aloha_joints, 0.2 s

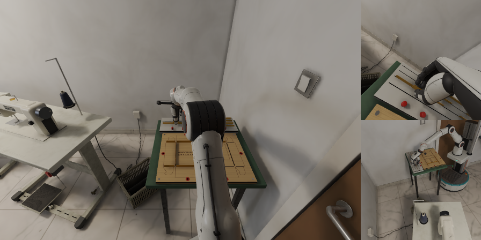R joints 14 36 77 -19 37 7, 806 -178 860, -1 1 -100, 92 -39 -1, 12, tips 22 50 177, 34 83 178, 9 83 178, -14 57 93, -30 56 84. Torso joints 390. Base. Head -23 36. Camera 23 122 1473, 74 -32 -59, -39 -92 0
[0.238, 0.624, 1.341, -0.331, 0.639, 0.114, 0.09, 0.022, 0.050, 0.177, 0.034, 0.083, 0.178, 0.009, 0.083, 0.178, -0.014, 0.057, 0.093, -0.030, 0.056, 0.084, 0.390, 0.000, 0.000, 0.000, -0.400, 0.627]

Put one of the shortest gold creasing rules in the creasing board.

[0.238, 0.624, 1.342, -0.332, 0.638, 0.116, 0.02, 0.022, 0.054, 0.177, 0.034, 0.079, 0.178, 0.009, 0.078, 0.178, -0.014, 0.057, 0.093, -0.030, 0.055, 0.084, 0.390, 0.000, 0.000, 0.000, -0.400, 0.627]
